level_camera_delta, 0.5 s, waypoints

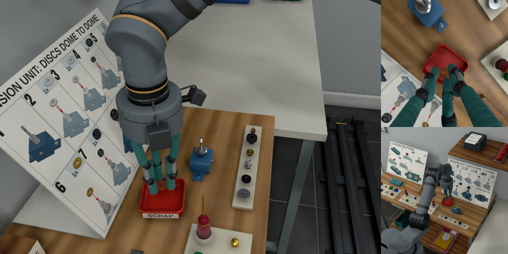R -76 473 416, -1 100 0, 97 1 -23, 23. Camera 529, -3 63 77, 100 4 0

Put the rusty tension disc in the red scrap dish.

R500519500500500500490
